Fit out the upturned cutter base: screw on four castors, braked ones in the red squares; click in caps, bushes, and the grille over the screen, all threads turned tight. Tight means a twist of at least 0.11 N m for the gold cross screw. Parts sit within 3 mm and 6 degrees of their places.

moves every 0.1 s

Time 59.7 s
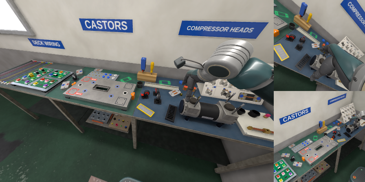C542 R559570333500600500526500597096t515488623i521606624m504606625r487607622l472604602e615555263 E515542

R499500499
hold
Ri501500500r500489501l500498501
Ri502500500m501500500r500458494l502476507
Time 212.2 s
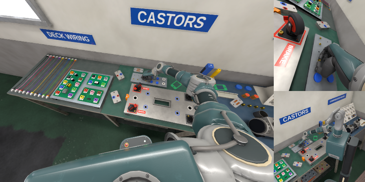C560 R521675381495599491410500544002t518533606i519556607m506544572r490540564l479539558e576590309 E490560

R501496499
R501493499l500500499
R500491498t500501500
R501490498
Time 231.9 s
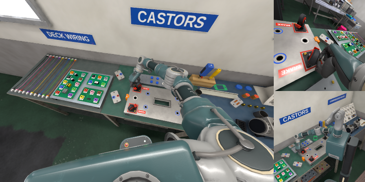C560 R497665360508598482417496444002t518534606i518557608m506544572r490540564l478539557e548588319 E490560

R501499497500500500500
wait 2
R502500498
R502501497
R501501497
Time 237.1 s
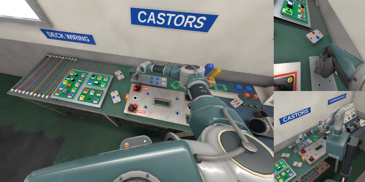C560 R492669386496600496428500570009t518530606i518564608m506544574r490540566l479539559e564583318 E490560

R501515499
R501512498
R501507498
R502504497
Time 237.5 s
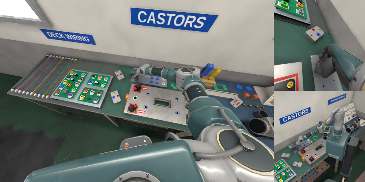C560 R492674386496600496431500572009t518530606i518564608m506544574r490540566l479539559e562586317 E490560

R501501497
R501500497
Rt500499500
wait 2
R501498498
R501496498i499501501
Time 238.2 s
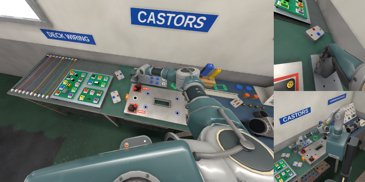C560 R492675386496600496431500572010t518529606i518564607m506544574r490540566l479539559e561586317 E490560

hold
R500498498
R500501497
R501502497i500499499
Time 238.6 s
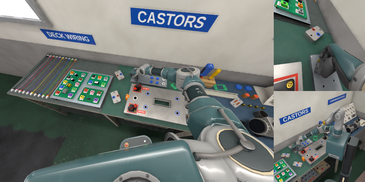C560 R492675386496600496431500572010t518529606i517565608m506544574r490540566l479539559e561586317 E490560

hold
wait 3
Rt500503500i500498500
Rt500505500i501496500
hold
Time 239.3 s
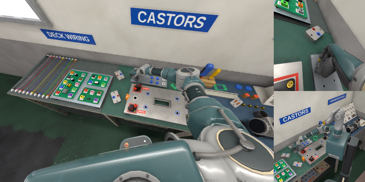C560 R492675386496600496431500572008t518530606i518563607m506544574r490540566l479539559e561587317 E490560

Ri501496500
Rt500502500i500496500
Ri500496500
Rt500502500i500496500
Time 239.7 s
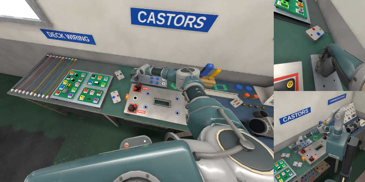C560 R492675387496600496431500572001t518535606i519558607m506544574r490540566l479539559e561587317 E490560

Rt500499500i499500500m500500499
Ri500501500r500500499l500500499
Rm500500498
Rt500501500i500499500r500501498l500500498
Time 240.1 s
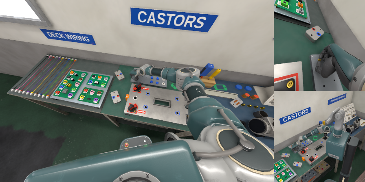C560 R492675386496600496431500572002t518534606i519558607m506544573r490540565l479539559e561587317 E490560

hold
Rm500500499
hold
hold
R501498497
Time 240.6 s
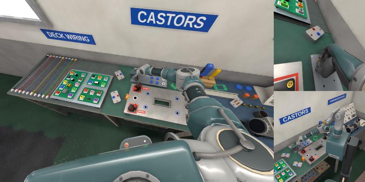C560 R492675387496600496431500572002t518534606i518558607m506544572r490541564l479539557e561587317 E490560

R501496497
R501494497i500499500
R501492498
R501491498
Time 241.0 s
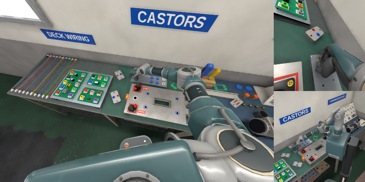C560 R492674386496600496431500572002t518534606i518557608m506544572r490541564l479539557e563585317 E490560

R500490498
R500490497e498494503
R501492497
R501496498
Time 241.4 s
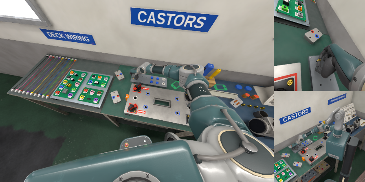C560 R492670386496600497431500572002t518534607i518557608m506544571r490541564l479539557e564582318 E490560

hold
hold
R501495496500499500500
R500491494500497500500
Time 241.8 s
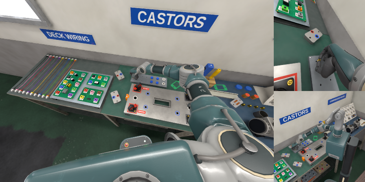C560 R492669386496600496430500572002t518534607i518557608m506544571r490541564l479539557e564582318 E490560

R500484490500494500500
R499479484500491501500
R500472478500487501500
R500469473500483500500
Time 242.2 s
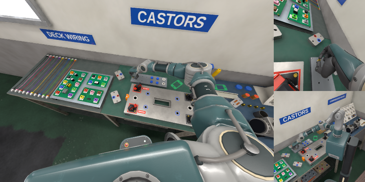C560 R492661381496600496422499563002t518534607i518557608m506544571r490541564l479539557e571578318 E490560

R499467471500481500500
R498469469500480501500e513490498
R498472467500480501500e512491497
R498476464499480501500e510494497
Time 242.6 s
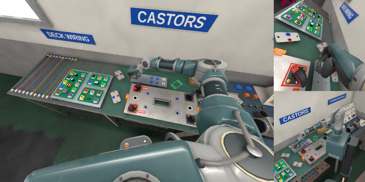C560 R491649369497600496408498539002t518534607i518557608m506544571r490541564l479539557e579573316 E490560

R498484461499480500500e508498496
R498490459499480500500i500498499e505501497
R498496457499480500500e505503496
R497499456499480501500e503505497
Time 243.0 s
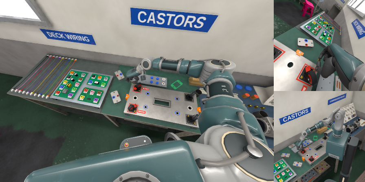C560 R490644353498600494401499512001t518534607i518557608m506544571r490541564l479539557e584572314 E490560

R498501455499481501500
R498502455499481501500
R498502455500480500500i500499500
R497502457500480500500
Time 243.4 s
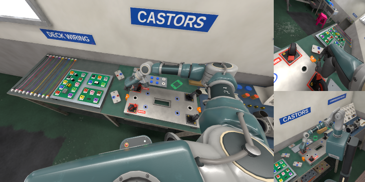C560 R489644335499600494401498484001t518534607i518557608m506544571r490541564l479539557e586573312 E490560

R498505459499481500500e494505502
R498509462499483500500e492505503
R499515470499487500500
R499522478499491500500
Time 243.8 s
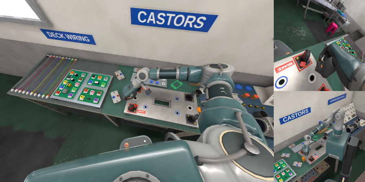C560 R488648320501600493408498461001t518534607i518557608m506544571r490541564l479539557e584576312 E490560

R500528488500495501500
R501531494
R501527498500499500500
R501521499
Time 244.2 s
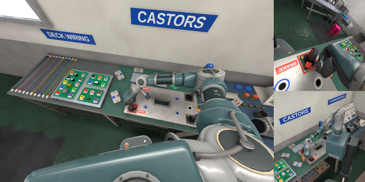C560 R488660317501600493410497456001t518534607i518557608m506544571r490541564l479539557e581582311 E490560

R501513500
R501508499
R501503499
hold
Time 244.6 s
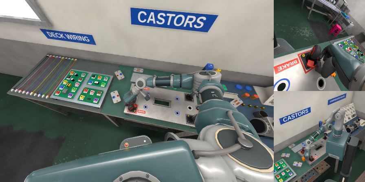C560 R488664317501600493410498456001t518534607i518557608m506544571r490541564l479539557e580584311 E490560

hold
hold
hold
R501500500
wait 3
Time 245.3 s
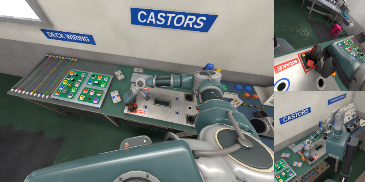C560 R488664317501600493410498456001t518534607i518557608m506544571r490541564l479539557e580584311 E490560

R501502499
R501503499
R501505499
R502506499
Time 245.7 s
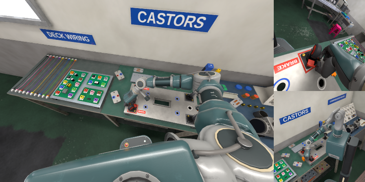C560 R488665317501600493410498456001t518534607i518557608m506544571r490541564l479539557e580585311 E490560

R502505499
hold
hold
hold
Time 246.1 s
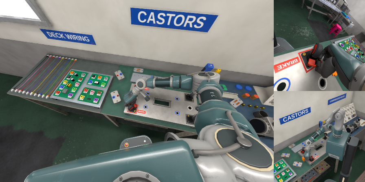C560 R488666318501600493410498456001t518534607i518557608m506544571r490541564l479539557e580586310 E490560

hold
R501501499
R501502499
hold
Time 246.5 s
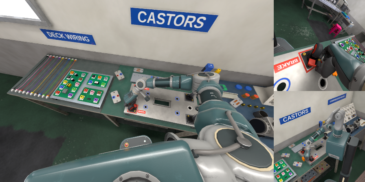C560 R488666317501600493410498456001t518534607i518557608m506544571r490541564l479539557e580586310 E490560

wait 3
Rt500499500i500499500
Ri500501500
Rt500498500i500502500
Rt500498500i500503500
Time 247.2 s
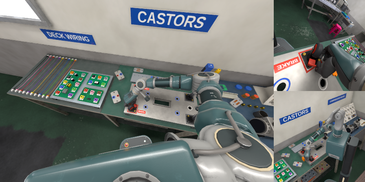C560 R488666317501600493410498456003t517533607i518558608m506544571r490541564l479539557e580586310 E490560

Rt500496500i499505500
Rt500498500i499505500m500500501r500500501l500500501
Rm500500502r500500502l500500502
hold
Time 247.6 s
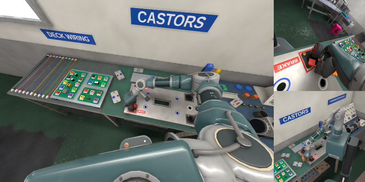C560 R488666318501600493410498456009t517530607i518564608m506544573r490541565l479539559e580586310 E490560

Rm500500502
Rr500499501
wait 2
R501498499
R501493499
R501485499e501491504
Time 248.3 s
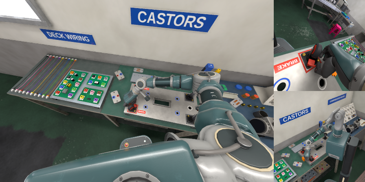C560 R488665317501600493410498456009t517530607i518564608m506544574r490540566l479539559e580585310 E490560

R501478499e502488505
R501470499e504485505
R501465499e504484505
R501465500
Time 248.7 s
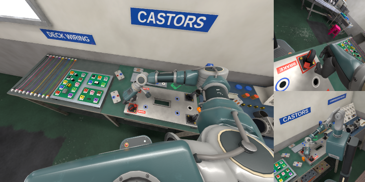C560 R488652318501600493410498456009t517530607i518564608m506544574r490540566l479539559e583579312 E490560

R501469500
R501476499
R501484499
R501492499
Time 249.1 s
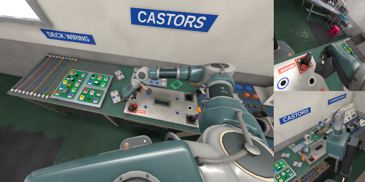C560 R488643318501600493410498456009t517530607i518564608m506544574r490540566l479539559e585574313 E490560

hold
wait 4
R501501498
hold
hold
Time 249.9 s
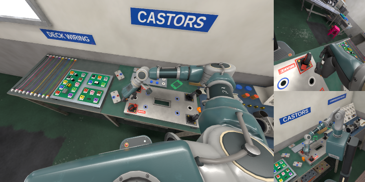C560 R488643317501600493410498456009t517530607i518564608m506544574r490540566l479539559e585574313 E490560

hold
Rt500500501i500501502m500500501
Rt501493509i499509510m499501509r500500504l500499501
Rt501478517i498524517m498514535r499502525l502497513
Rt501466515i501534512m497537546r497526550l499509538
Rt498467506i503526504m499557536r497558548l493542546
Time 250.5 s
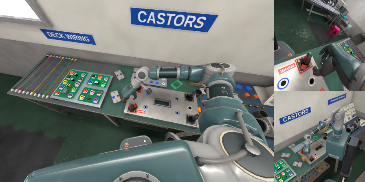C560 R488643317501600493410498456036t519515621i516583624m505549600r490539584l480536569e585574313 E490560

Rt497480500i503515499m500541516r498557527l491562528
Rt497491498i503507499m501524501r500534506l495549505
Rm500511499r500516498l500524494
Rr500509498l500510495
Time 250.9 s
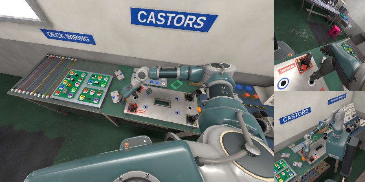C560 R488643317501600493410498456096t515488623i520606624m504603625r487601623l472598606e585574313 E490560

Ri501500500
hold
R502500500t500509501i500497501m500496500r500497500l500497502
R506499501500502500500t500515501i500492501m500490500r500491500l501492504
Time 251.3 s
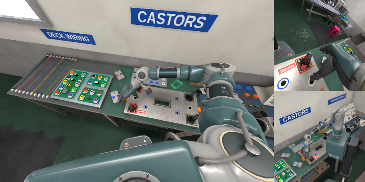C560 R488643317501600493410498456096t515490623i521605625m504605625r487605622l471603603e585574313 E490560

R512497503501505501500t500517501i500488500m500487500r500488500l501491504
R521494506503509501500t500507500i500492499m500487500r500489500l501492504
R529491510504513501500t500506500i500495498m500489500r500489500l500494503
R536488513504516501500i500498499m500495500r500495500l500494502e532484479
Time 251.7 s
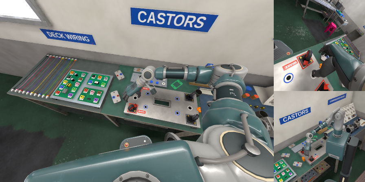C560 R494641320500600495407498464072t515505624i521592625m504590625r487592622l472593608e593571307 E490560

R541488515504518501500i500494500m500497500r500495500
R543488516505519501500t500503500i500498500m500500501r500498500
R543488516505519500500t500503500i500498500m500499500
R543488516505519500500t500500501i500498500
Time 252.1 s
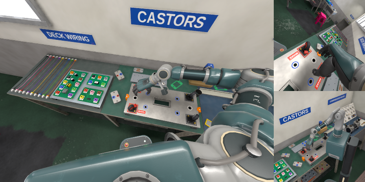C560 R512636328498600503400498492063t515509624i521588625m504586625r487587622l473585610e608564295 E490560

R542488516505519500500m500499500l500499500
R543489516505519499500t500499500l499503499
R543490516505519499500
R543490517505519498500
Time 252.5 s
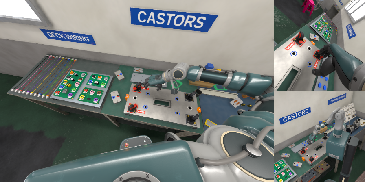C560 R529631335500599510402498519062t515508624i521586625m504586625r487587622l473583611e618559281 E490560

R543491516504519498500
R542490517505519498500
R542491517505519498500
R542491517505519497500
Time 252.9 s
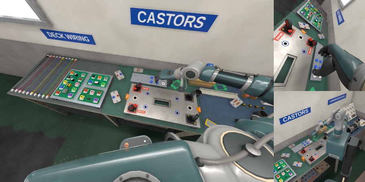C560 R546627343506599516411498545062t515508624i521586625m504585625r487587622l473584611e622554270 E490560

R542493516504519497500
R543493517504519497500
R543493517503519496500
R542493517503519495500
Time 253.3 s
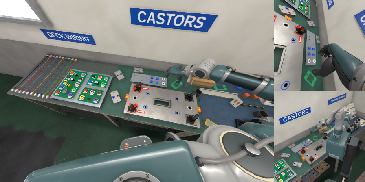C560 R562624350513597518424498565062t515508624i521586625m504585625r487587622l473584611e624551263 E490560

R541493517502519495500
R542493518502519495500
R543493518502520495500
R542493518502519495500
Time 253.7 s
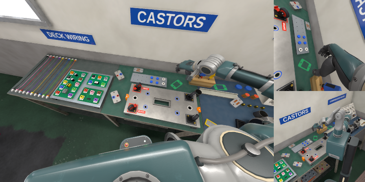C560 R579621357525596516444501583062t515508624i521586625m504585625r487587622l473584611e625551262 E490560

R542493518502519495500
R542493518502519495500
R542493518502519495500
R542493518502519495500
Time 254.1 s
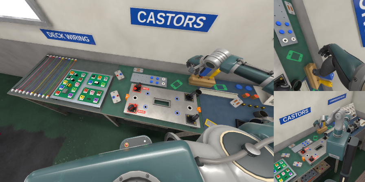C560 R599617366535593509473501596062t515508624i521586625m504585625r487587622l473584611e624551264 E490560

R542493518502519494500
R543493518502519494500e494504523
R542495518501519495500e493504525
R542497519501519495500e490505528
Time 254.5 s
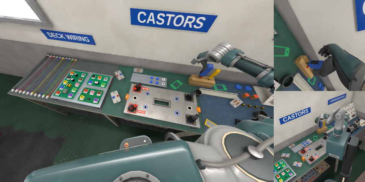C560 R614615373542591501496500600062t515508624i521586625m504585625r487587622l473584611e622553270 E490560

R540501518500519495500
R536504516500517495500
R530506512500514495500
R521506508500509497500
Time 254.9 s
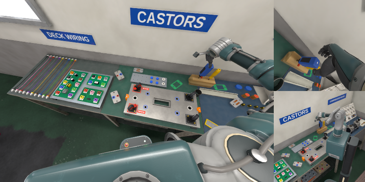C560 R630615380546588490522500598062t515508624i521586625m504585625r487587622l473584611e618555279 E490560

R512505504500506498500
R505502501
hold
hold
hold
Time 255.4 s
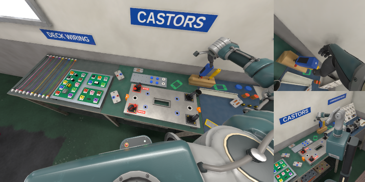C560 R635617382547587486529499596062t515508624i521586625m504585625r487587622l473584611e617556282 E490560

hold
hold
R499500499
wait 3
R499501497500498500500
R499503496500496500500
R499508495500495500500
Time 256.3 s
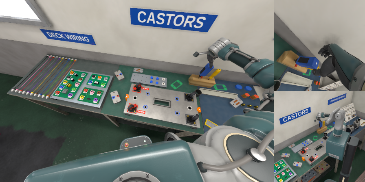C560 R634617381548587487526500596062t515508624i521586625m504585625r487587622l473584611e617556281 E490560

R499513494500495500500
R499519495500496500500
R500523496500497500500
R500523498500498500500
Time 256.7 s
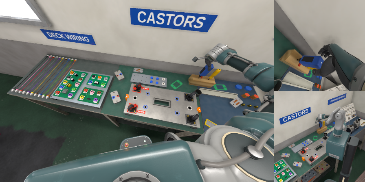C560 R634624380549587490521500598062t515508624i521586625m504585625r487587622l473584611e618557280 E490560

R500522498
R500517498
R499513498
R499507499
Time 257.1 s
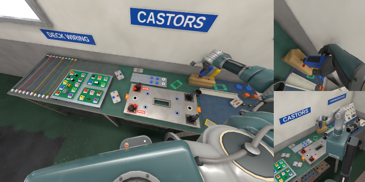C560 R634632380549587490520500598062t515508624i521586625m504585625r487587622l473584611e617560281 E490560

R500504499
R500501499
hold
hold
hold
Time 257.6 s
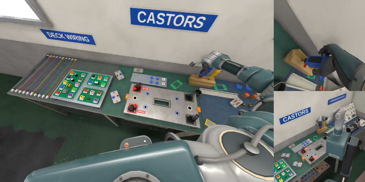C560 R634633380549587490520500598062t515508624i521586625m504585625r487587622l473584611e617560282 E490560

R500500498t500503500i500496500m500497500r500497500
Rt500506500i500494500m500495500r500495500l499502499
Ri500494500m500495500r500495500l499502499
Rt500505500i500495500m500495500r500495500l499502499
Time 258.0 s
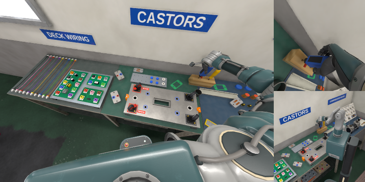C560 R634633380549587490520500598052t515514624i521580625m504580625r487581622l473583611e617560282 E490560

Rt500504500i500495500m500495500r500495500l499503498
Rt500504500i500495500m500495500r500495500l499503498
Rt500504500i500496500m500495500r500495500l499508498
Rt500504500i500496500m500495500r500495500
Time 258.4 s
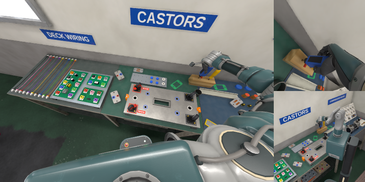C560 R634633380549587490520500598041t515518624i521574625m504574626r487575622l473586610e617560282 E490560

Rt500504500i500501500m500495500r500495500
Rt499500500i501500500m500499500r500494500
Rt501517497i500492499m500496499r500496500
Rt503533490i500483496m500492497r501495499l500499500
